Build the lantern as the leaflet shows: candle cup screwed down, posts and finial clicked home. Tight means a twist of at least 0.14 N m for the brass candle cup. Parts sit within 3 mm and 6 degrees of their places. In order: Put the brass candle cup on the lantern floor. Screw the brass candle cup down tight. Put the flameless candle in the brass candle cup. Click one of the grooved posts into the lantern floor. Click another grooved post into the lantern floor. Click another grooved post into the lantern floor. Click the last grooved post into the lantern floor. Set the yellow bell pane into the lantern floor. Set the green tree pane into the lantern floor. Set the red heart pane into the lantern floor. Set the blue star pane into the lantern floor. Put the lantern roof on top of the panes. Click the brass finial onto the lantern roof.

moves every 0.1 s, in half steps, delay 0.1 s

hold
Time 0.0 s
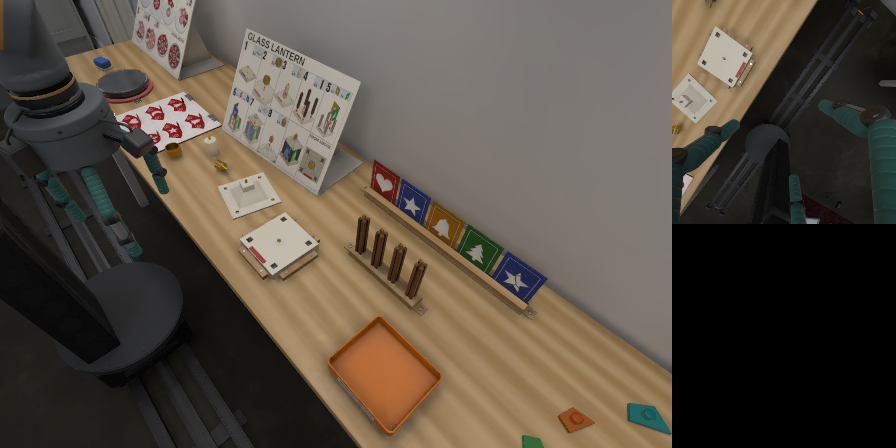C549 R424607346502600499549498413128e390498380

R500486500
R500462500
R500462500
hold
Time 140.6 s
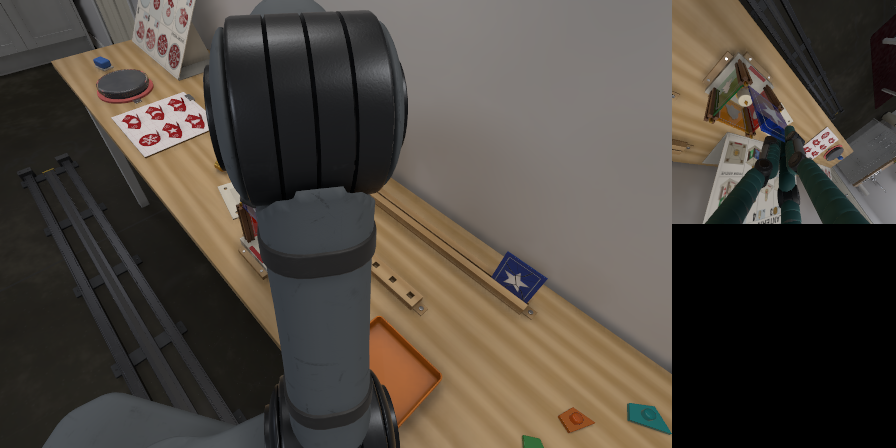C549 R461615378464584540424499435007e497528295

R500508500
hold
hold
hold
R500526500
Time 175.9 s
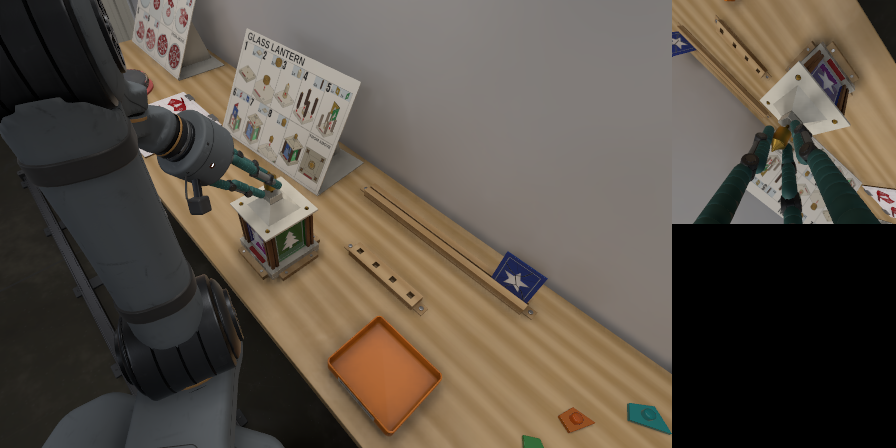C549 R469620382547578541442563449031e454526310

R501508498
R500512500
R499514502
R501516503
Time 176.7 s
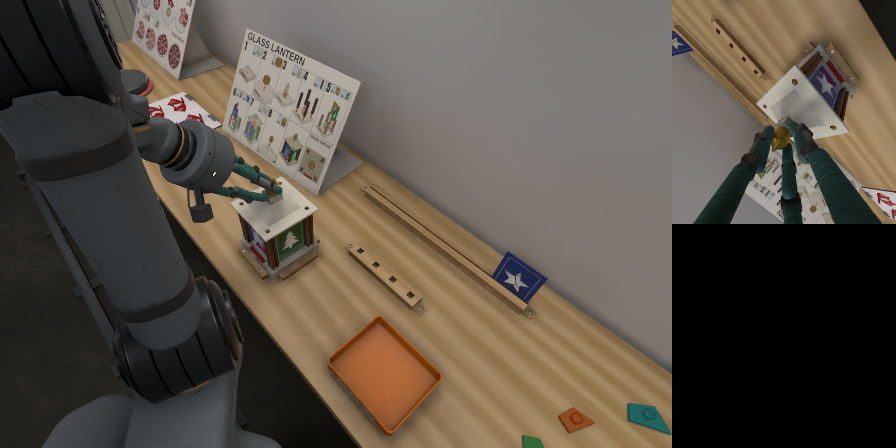C549 R469623382548577543442564449031e453526313

hold
hold
hold
hold
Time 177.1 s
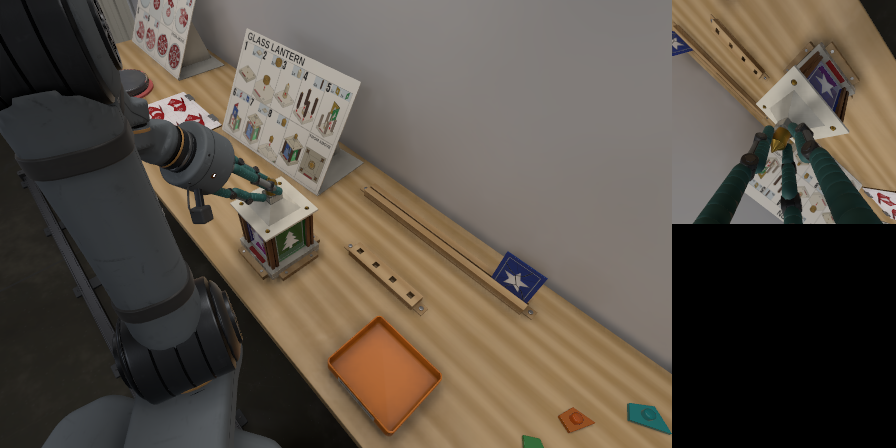C549 R469624382548577543442564450032e453526313

hold
R508524507
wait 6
R505508504
R501496503
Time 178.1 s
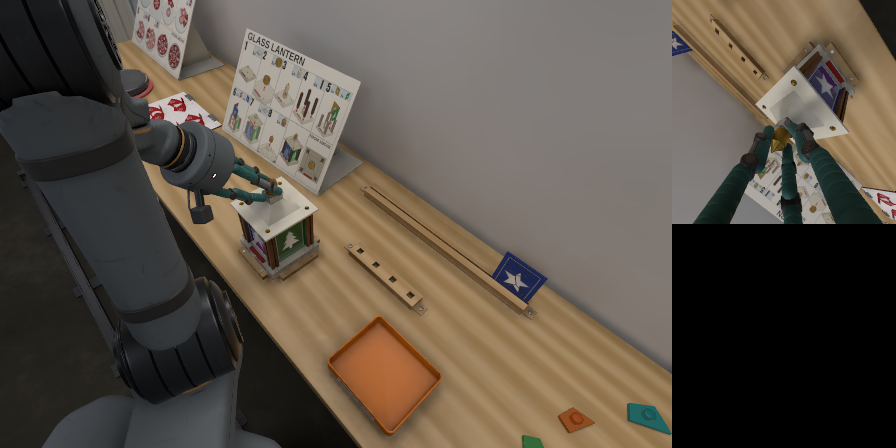C549 R469624382548577543442564450031e453526313

R502492501
R500494500
hold
hold
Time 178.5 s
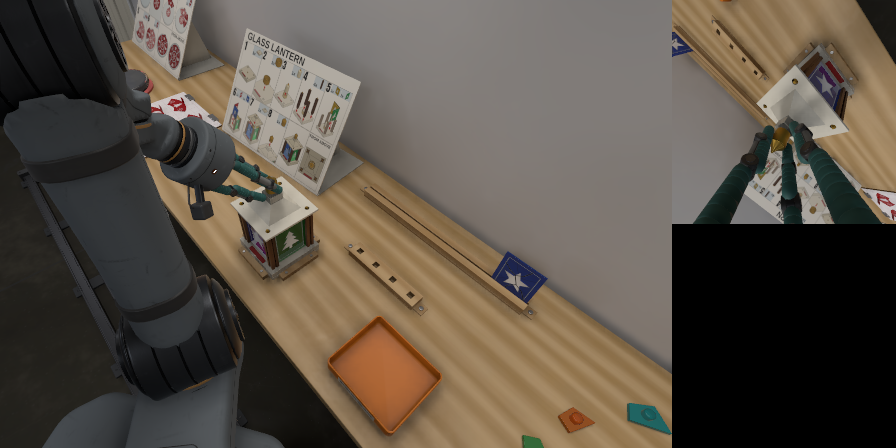C549 R469623382547578542442563449031e454526312

hold
R500500500
hold
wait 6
R500494500496500505500
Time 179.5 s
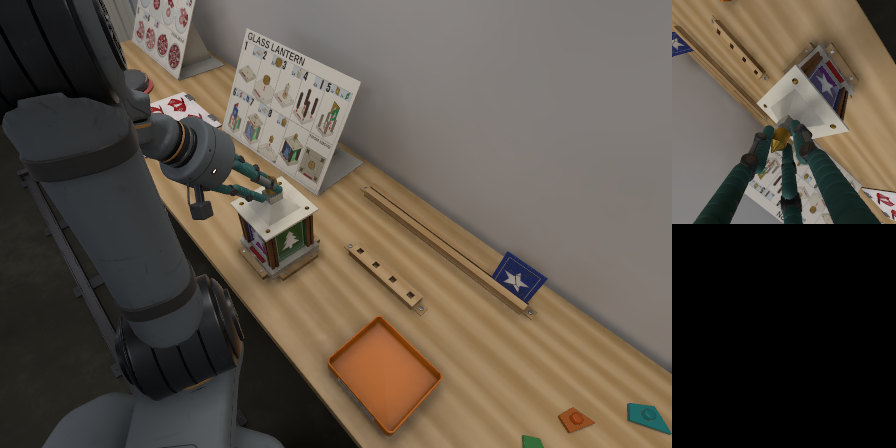C549 R469623382547578542442563449031e454526312

R500486500492500510500
R500482500495500509500
R500482500
R498488499
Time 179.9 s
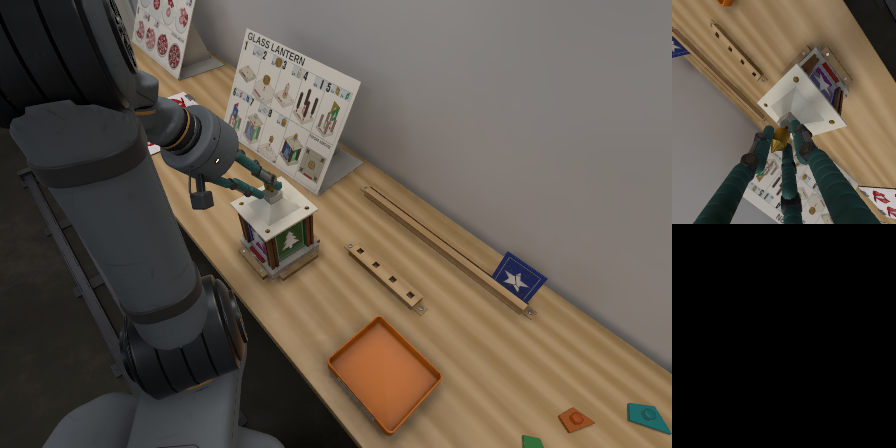C549 R469620382543582539438558446031e456525310

hold
hold
R502500501
hold
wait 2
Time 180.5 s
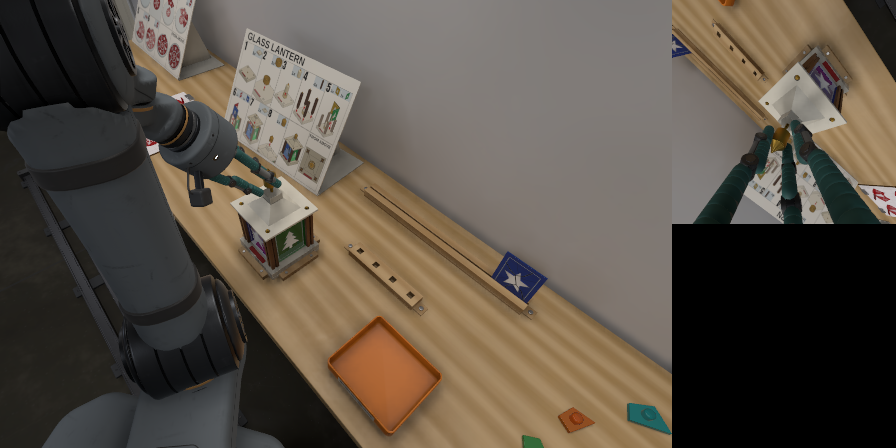C549 R469619382543582539439558446031e457525309

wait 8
R500506500
R500510500
R500510500
R500506500
R500506500
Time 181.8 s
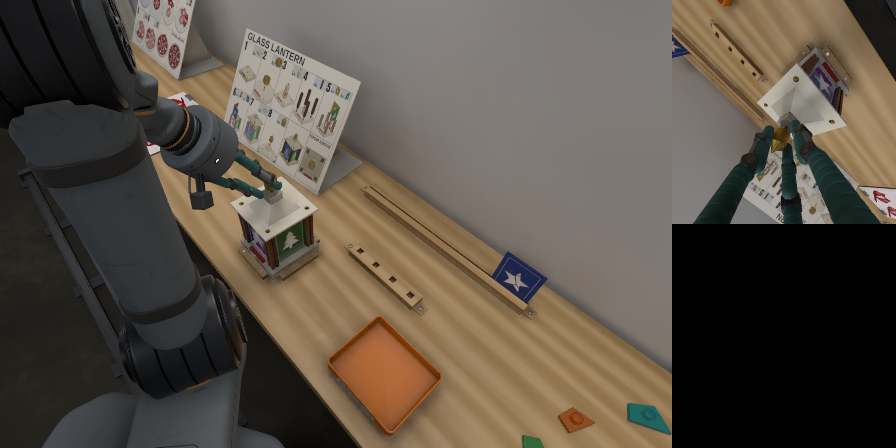C549 R469620382543581539439558446031e456525310

R501510498
R501514498498500499500
R500514500
R501518503
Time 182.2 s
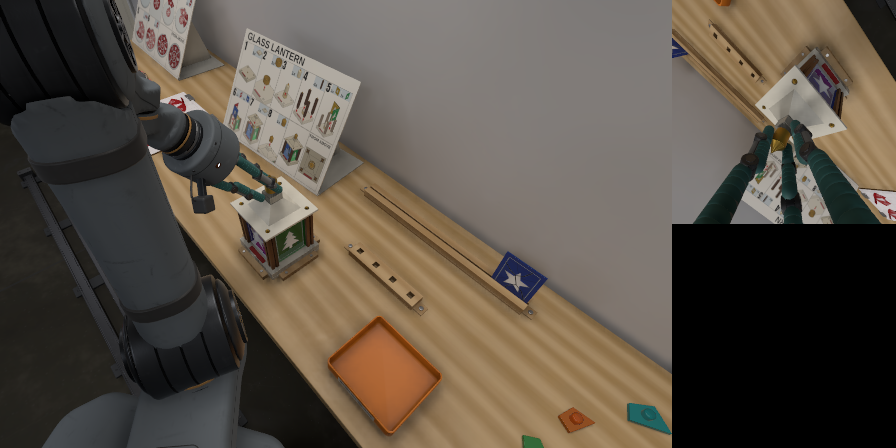C549 R469623382543582538439558446031e456526311

R503520503
R505526504
R505530504
R505532504
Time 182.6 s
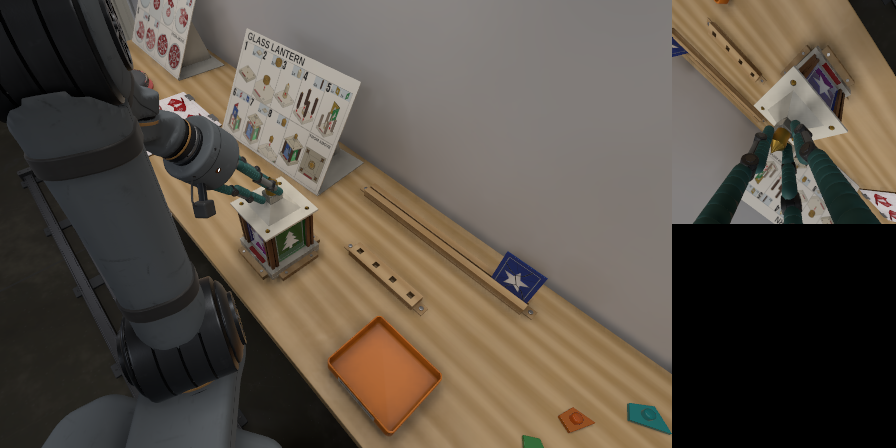C549 R469624382544580540440560447031e455526313

R505530504494500504500
hold
hold
hold
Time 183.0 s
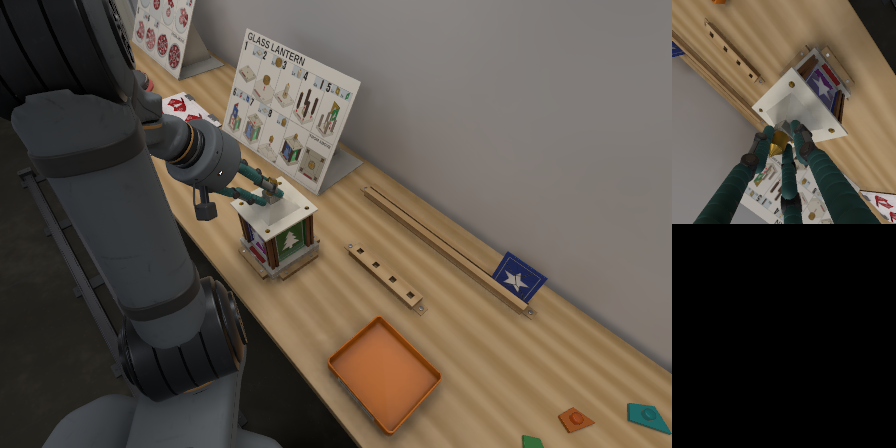C549 R470625382544581540439559447031e455527314

hold
R500506500
R499496497
R497494497
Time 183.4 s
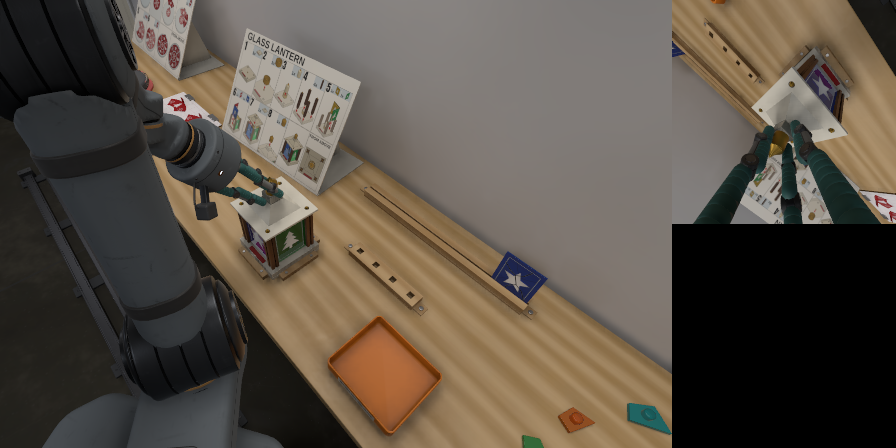C549 R470625382544581539439559447031e455526313

hold
hold
R498500499
R498504499
hold
